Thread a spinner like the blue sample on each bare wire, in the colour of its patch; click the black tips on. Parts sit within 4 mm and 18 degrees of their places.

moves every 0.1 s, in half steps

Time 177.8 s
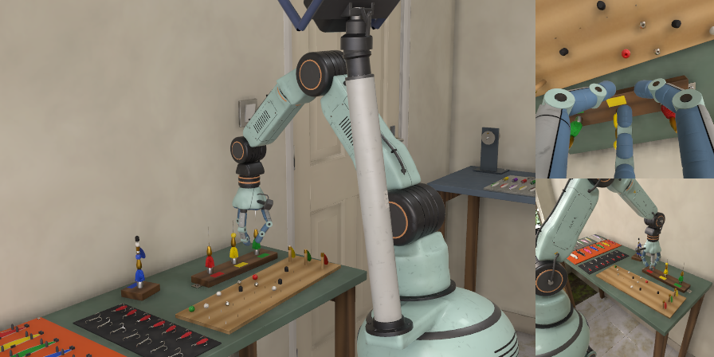C513 R484645688500600500400500491024t500480646i518510646m482510646e530528637

R517592468
R508582488
R502556498
R500530500
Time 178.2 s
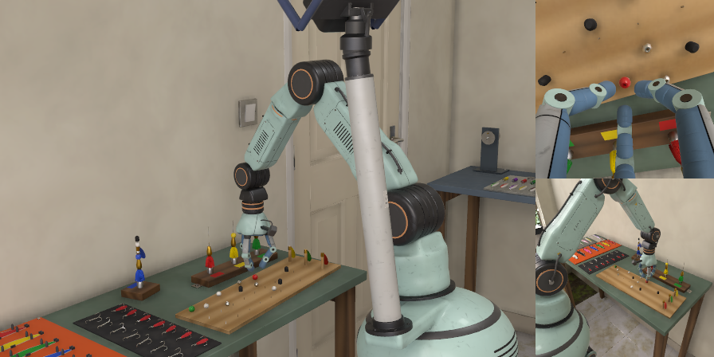C513 R485660685500600500400500491024t500480646i518510646m482510646e525533641

R500510500
hold
hold
R500508500
R500518500
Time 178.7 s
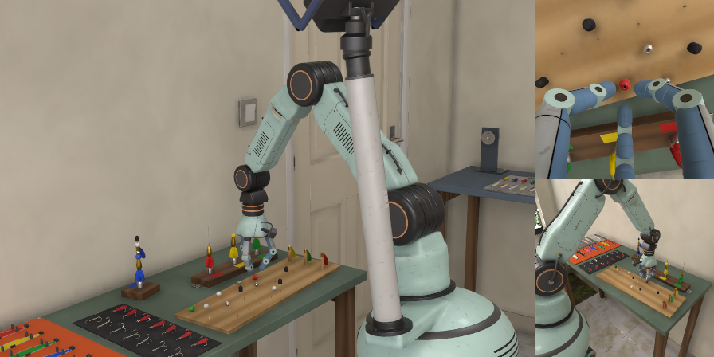C513 R485662685500600500400500491024t500480646i518510646m482510646e525534642

R500524500
R500524500
R500520500
R500514500t500504500i496498500m504498500
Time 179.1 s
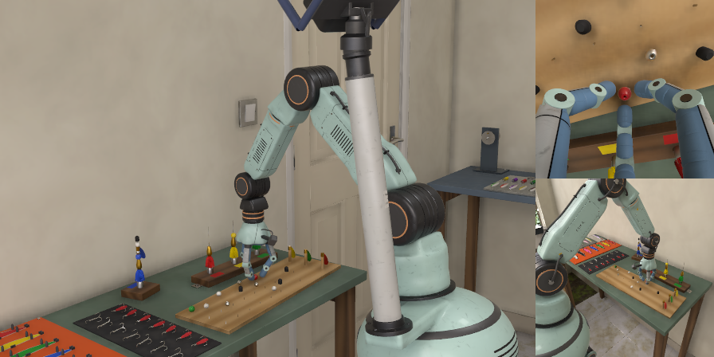C513 R485667685500600500400500491024t500480646i518510646m482510646e523537644

R500508500
Rt500504500i496497500m504498500
R500502500t500504500i496497500m504498500
Rt500504500i496497500m504498500
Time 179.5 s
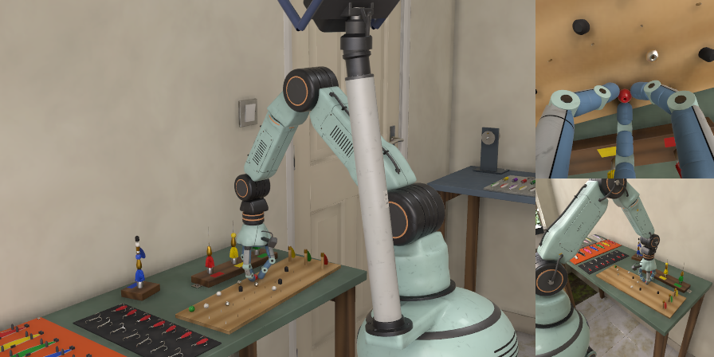C513 R485667685500600500400500491014t500485646i513508647m486508646e523537644

Rt500504500i496498500m504498500
Rt500501500i498499499m502499499
R500502500t500504497i494497496m506497496
R500494500t500505497i493496496m507496496
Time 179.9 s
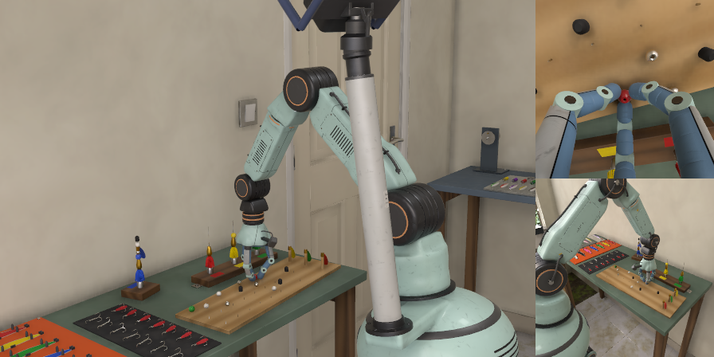C513 R485667685500600500400500491011t500487647i512507647m488507646e523537644

R500478500
R498444500t500504498
R494412502
R472396507
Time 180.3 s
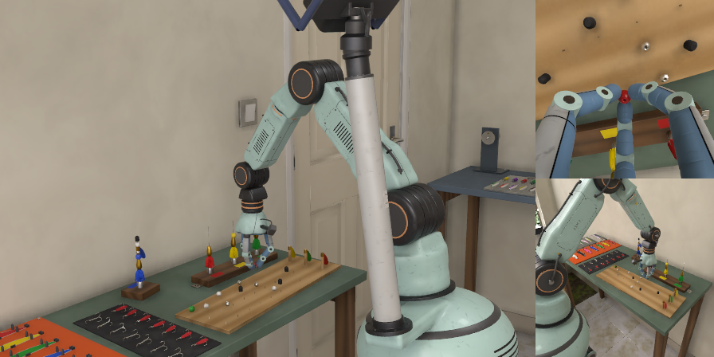C513 R485656685500600500400500491010t500487646i511506646m488507646e526532640

R448392513
R423400522
R407414526
R399434529
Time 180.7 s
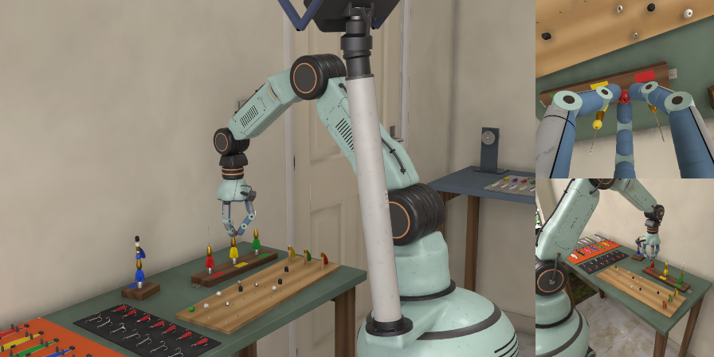C513 R470634689500600500400500491010t500487646i511506646m488507646e525530636

R401456527
R428480518
R460496511
R484500504
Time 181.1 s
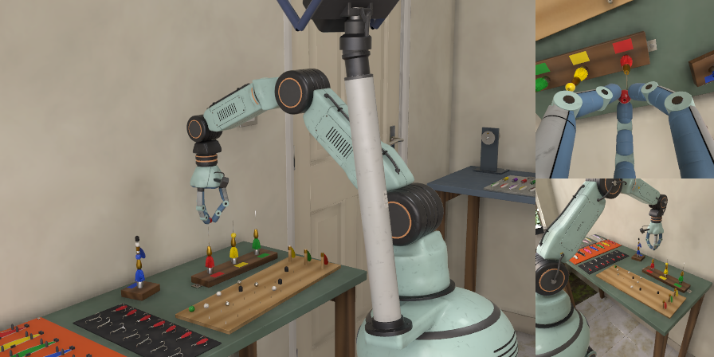C513 R454628694501600500400501491010t500487646i511506646m488507646e517538640

hold
hold
hold
R500506500
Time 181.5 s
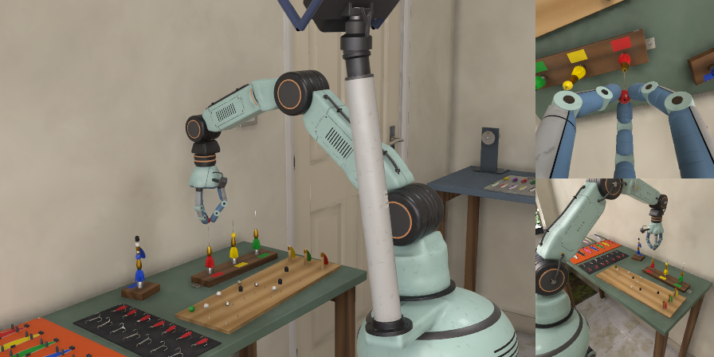C513 R454628694500600500400500491010t500487646i511506646m488507646e517539640

R500510498
R500512498
R500510500
R500510500
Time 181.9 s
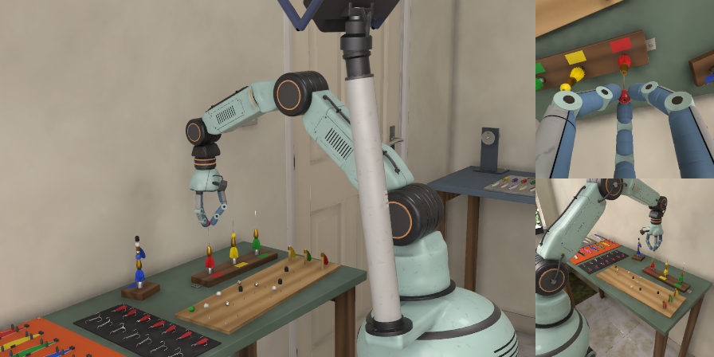C513 R454630693500600500400500491010t500487646i511506646m488507646e517539640

R500514500
R500524500
R500536500
R500548500
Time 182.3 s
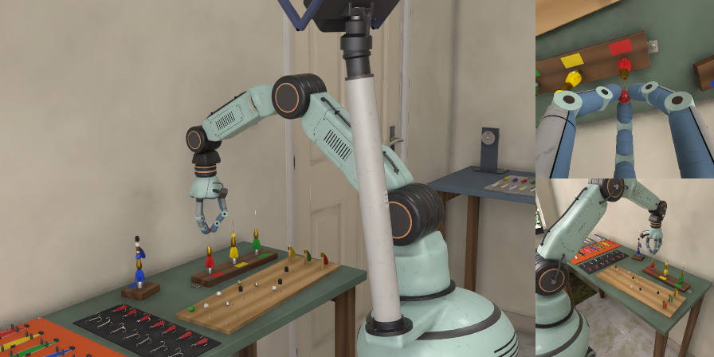C513 R454637693500600500400500491010t500487646i511506646m488507646e516541641

R500556500
R500544500
R500526500t500503499i496497498m504497498
R500510500t500501499i499499499m501499499
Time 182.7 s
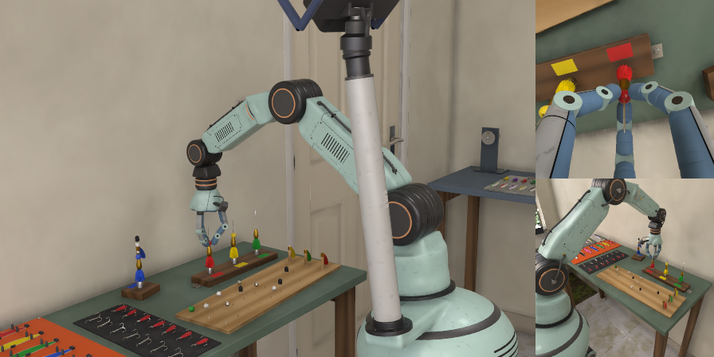C513 R454645693500600500400500491011t500486646i512506646m488507646e514544643

R500504500t500499500i501501500m499501500
Rt500497500i503502500m497502500
Rt500495500i504503500m496503500
hold
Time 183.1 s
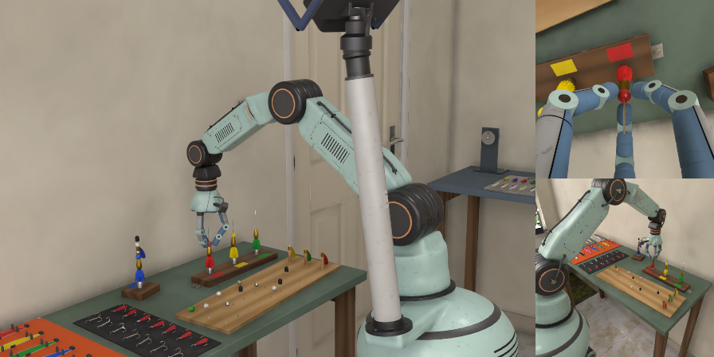C513 R454645693500600500400500491019t500482646i515509646m485509646e514544643

Rt500497500i503502500
hold
R500492500m499501500
R500482500t500499500
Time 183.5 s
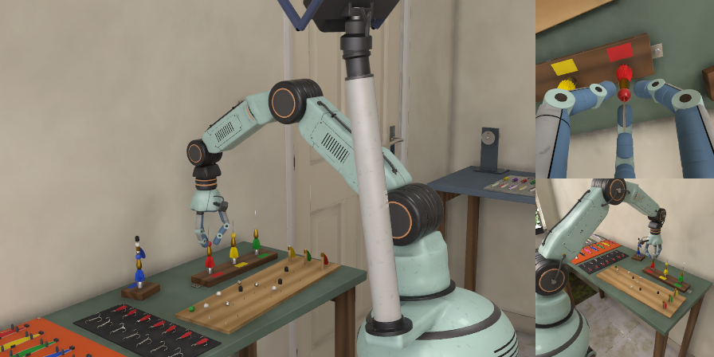C513 R454644693500600500400500491023t500480646i517510646m483510646e514544643

R500456500
R500430500i501500500
R500426492
R499440480
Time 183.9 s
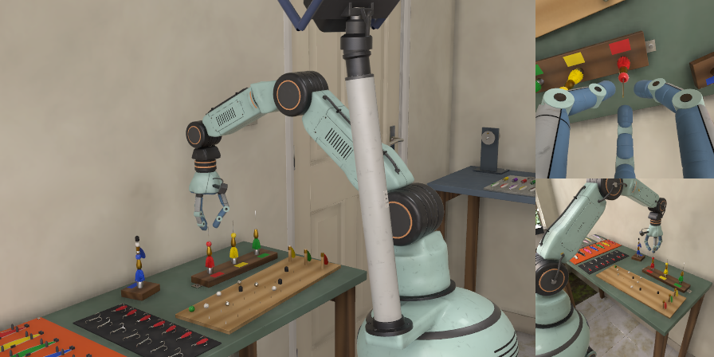C513 R454630692500600500400500491025t500480646i518510646m483510646e517539640

R495466448500504500500
R490492416500508500500
R487520394500510500500
R489542388500512498500
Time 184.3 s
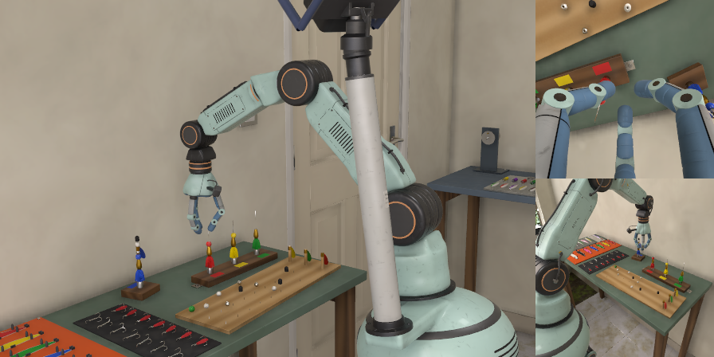C513 R451631674500600501400500497025t500480646i518510646m483510646e519532632

R489560392498512498500
R489572398498510500500
R489578402500510500500
R489580402500510500500
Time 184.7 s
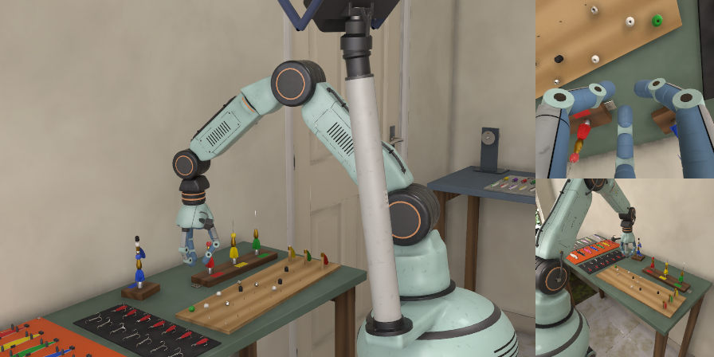C513 R449647651500600501400500505025t500480646i518510646m483511646e515532624

R489578402498510500500
R490572408498510500500
R492554432
R497530462500502502500
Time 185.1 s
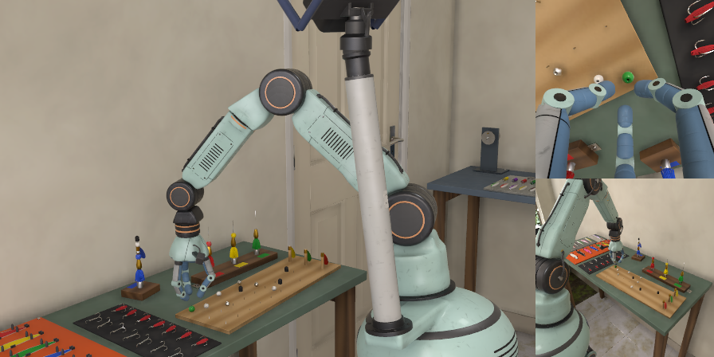C513 R447660634501600500401500511025t500480646i518510646m483511646e508536619

R500514484500502502500
hold
hold
hold
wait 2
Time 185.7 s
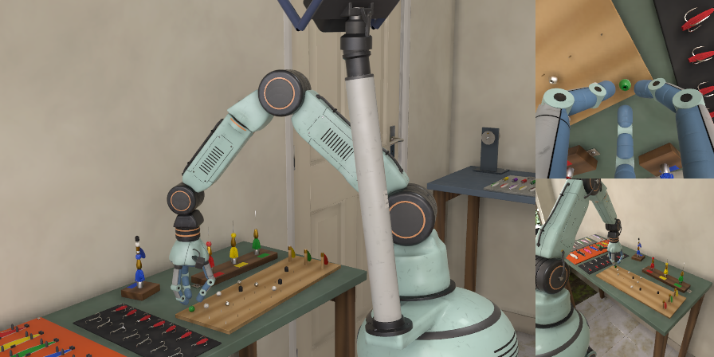C513 R446661633500600500401500512025t500480646i518510646m483511646e507537618

hold
hold
hold
R500508500
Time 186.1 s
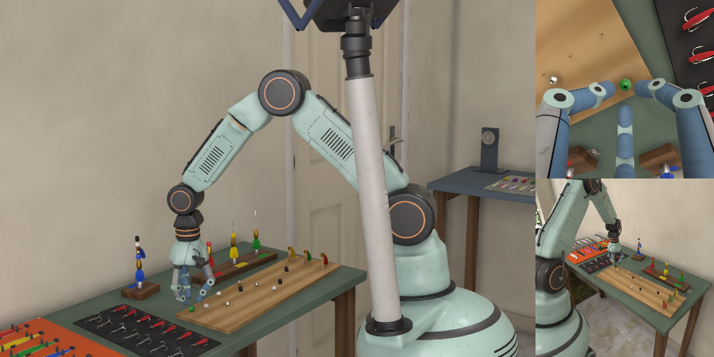C513 R446661633500600500401500512025t500480646i518510646m483511646e507537618

R500516500
R498524500
R498526500
R500520500
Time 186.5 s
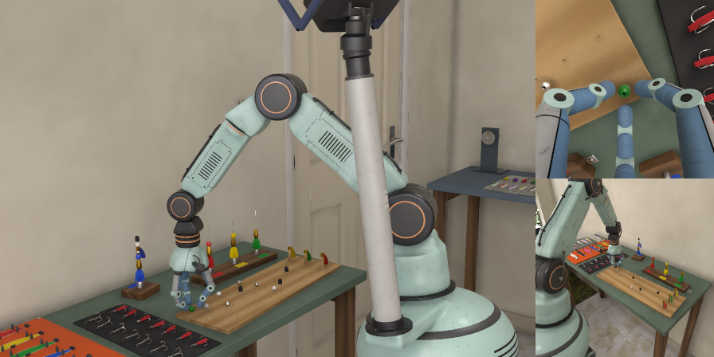C513 R446666633500600500401500512025t500480646i518510646m483511646e505539619

R500512500t500504500i496498500m503498500
R500508500
Rt500504500i496498500m504498500
Rt500504500i496498500m504498500
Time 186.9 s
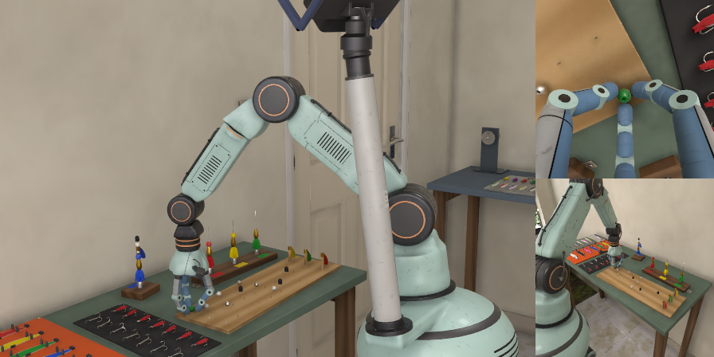C513 R446667633500600500401500512017t500484646i515508646m485509646e504540619

Rt500504500i496498500m504498500
Rt500504500i496498500m504498500
Rt500499500i499500500m500499500
Rt500502499i496498498m504497498
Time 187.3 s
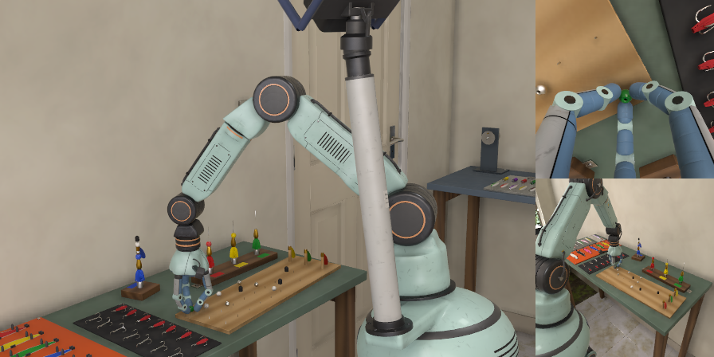C513 R446667633499600500401499512012t500486647i513507647m488508647e504540619

R502494502t500505497i493496496m507496496
R504480506
R509452522t500505498
R517426542
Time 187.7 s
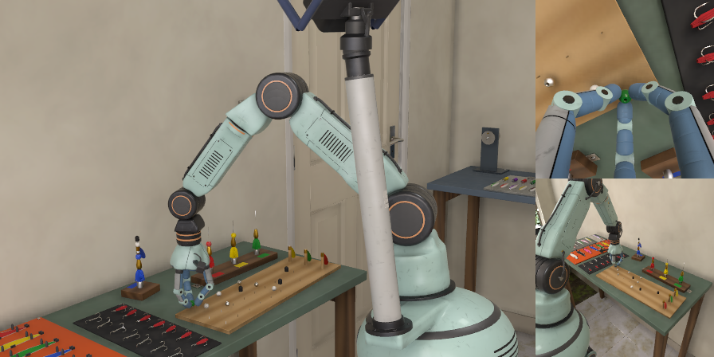C513 R447662635500600500401500512010t500487646i512507646m488507646e507537619

R526412563
R532414577
R532416585
R534416589
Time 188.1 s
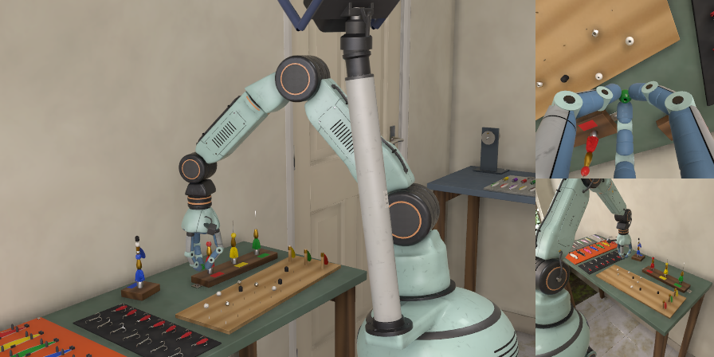C513 R454643651499600500401499512010t500487646i512507646m488507646e518529623

R536424591
R539434597
R541456607
R543478613
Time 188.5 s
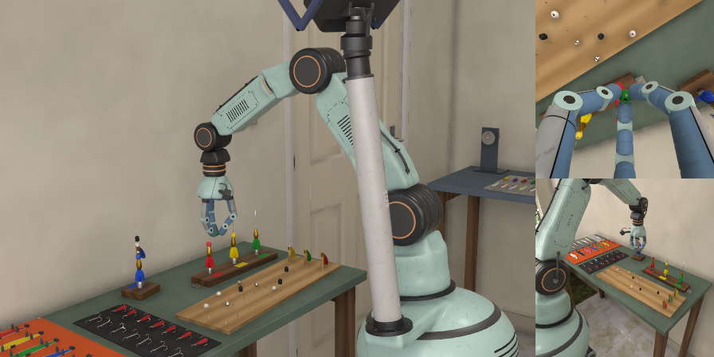C513 R462629673499600500401499512010t500487646i512507646m488507646e526526628

R545494615
R545500617500500500500
R545500619
R547500619
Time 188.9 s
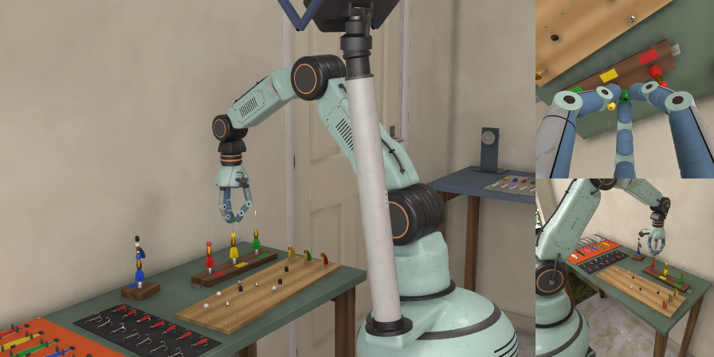C513 R472628698500600499401500512010t500487646i512507646m488507646e527531639

R547500619
R545500617
R541502609
R537502595
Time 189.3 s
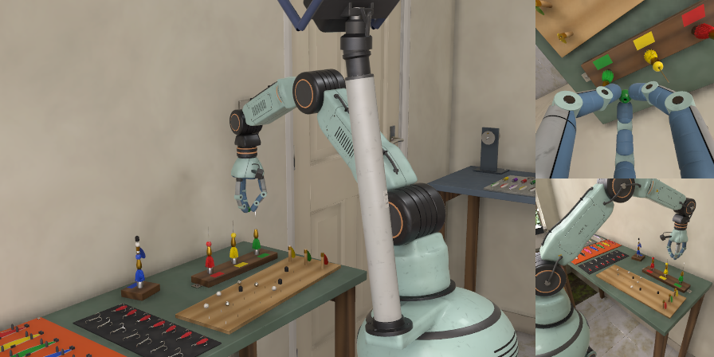C513 R483628723500600499401500512010t500487646i512507646m488507646e529541653

R526500563
R513500532
R504500512
hold
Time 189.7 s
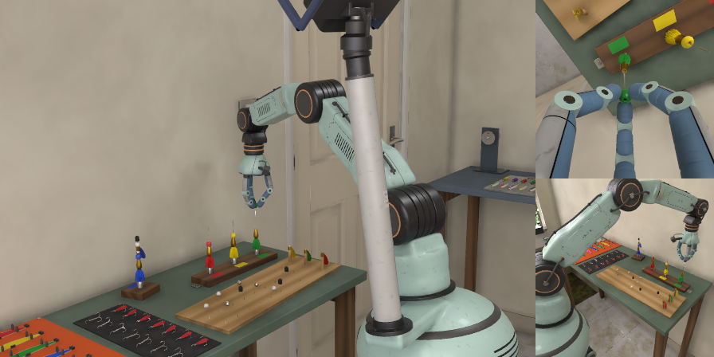C513 R486628732500600500401500512010t500487646i512507646m488507646e529546659

hold
hold
R500504498
R500508498
R500510500
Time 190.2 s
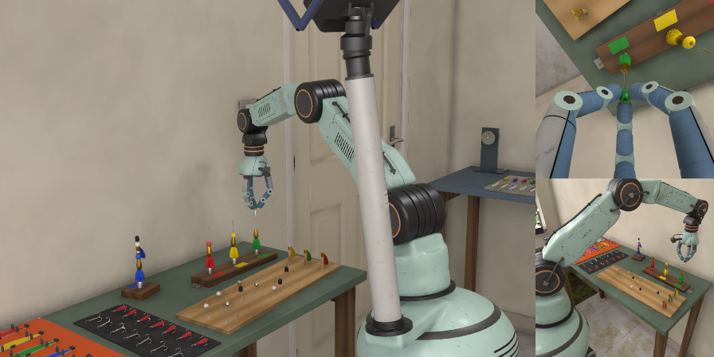C513 R486629732500600500401500512010t500487646i512507646m488507646e529546659

R500512500
R500512500
R500512500
R500520500
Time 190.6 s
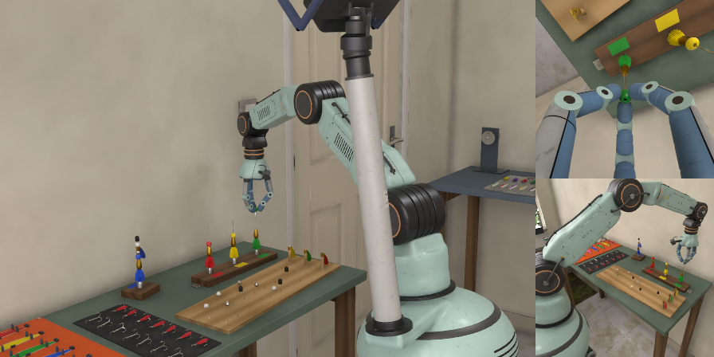C513 R486632732500600500401500512010t500487646i512507646m488507646e529547659

R500534500
R500550500i494495497m506498498
R500556500
R500544500
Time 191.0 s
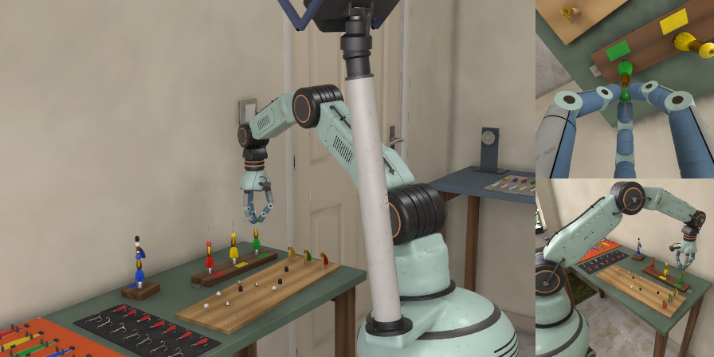C513 R486642732500600500401500512010t500487646i512506646m489507646e528550661

R500524500t500504499i495497498m504498498
R500510498t500501499i498499499m501499499
R500504500t500499500i501501500m499500500
R500502500t500497500i503502500m497501500
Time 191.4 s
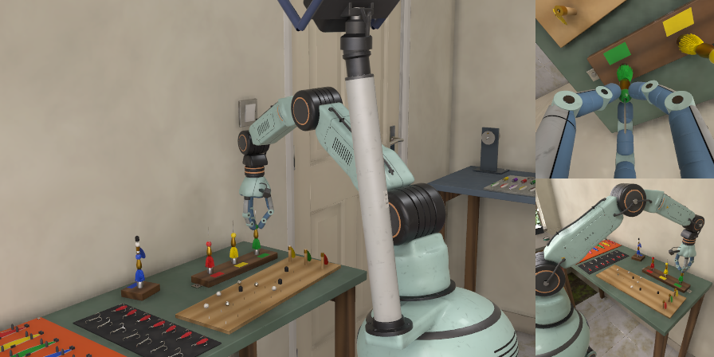C513 R486645732500600500401500512012t500486646i513506647m488508647e527551661

Rt500495500i504503500m495503500
Rt500495500i504503500m495503500
Rt500496500m496502500
hold
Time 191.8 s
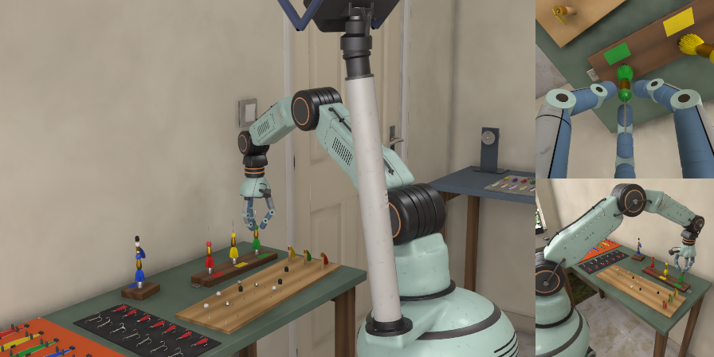C513 R486645732500600500401500512023t500480646i517509647m483510646e527551661

R500488500
R500470500
R500438500
R500410500
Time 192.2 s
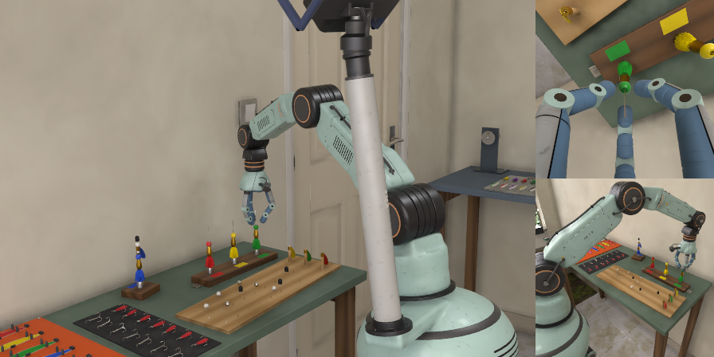C513 R486638732500600500401500512025t500480646i518510647m482511646e528548660

R500418500
R502446500
R500476502
R500492502
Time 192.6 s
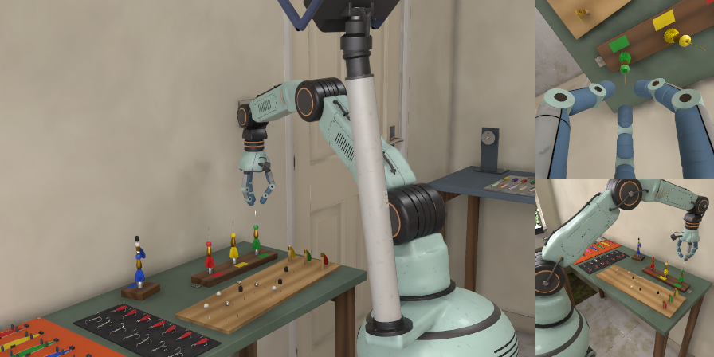C513 R487625732500600500401500512025t500480646i518510647m482511646e530545658

hold
hold
Ri500501500
Rt500491503i508505503m492504503
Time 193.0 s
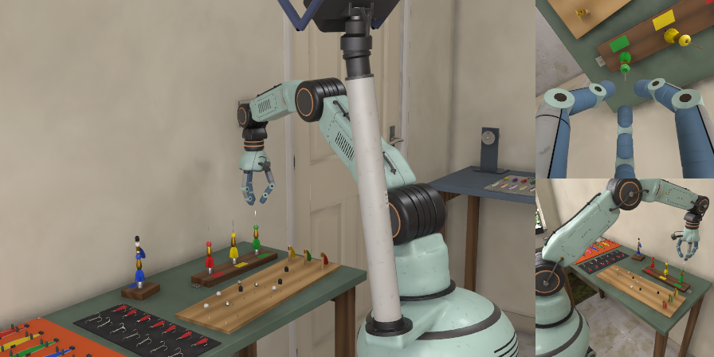C513 R487625732500600500401500512025t500480646i518510647m482511646e530545658

Rt500474506i525515506m475514506
Rt500454504i540523503m461522503
Rt500452497i542525496m458524497
Ri530518494m469518494
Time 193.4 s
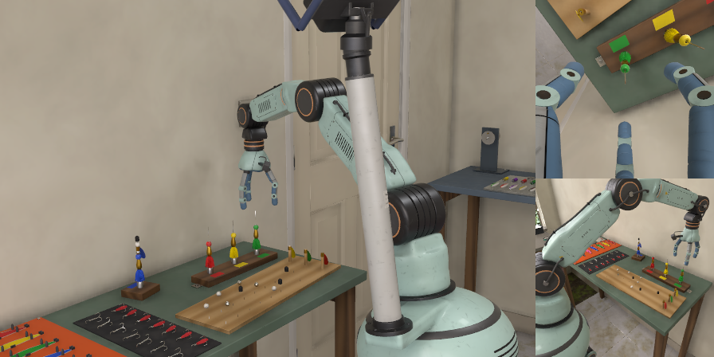C513 R487625732500600500401500512111t500435651i555532652m446531651e530545658

Rt500482495
hold
Ri502501499
Rt500504500i498498500m503498500
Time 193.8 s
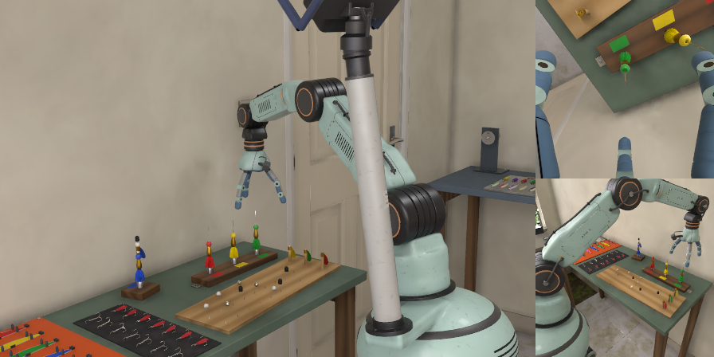C513 R487625732500600500401500512142t500417647i570541647m429541647e530545658

R500500496t500514500i490494500m510494500
R500500492m510494500
R499500480500498500500t500510499i491495499m509495499
R501500466500494500500t500506500i491495500m509495500
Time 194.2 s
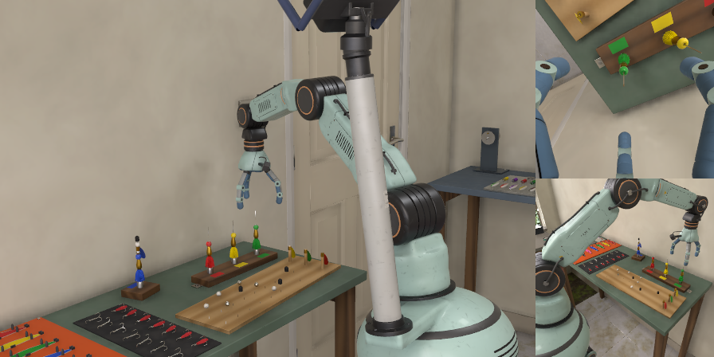C513 R486625730500600500401500511121t500431647i560535647m441534647e530543657

R501500456500494500500t500505500i491495500m510494500
R501500452500494500500t500505500i490494500m510494500
R499500450500494500500t500506500i491495500m510494500
R501498450500494500500t500507500i491494500m510494500
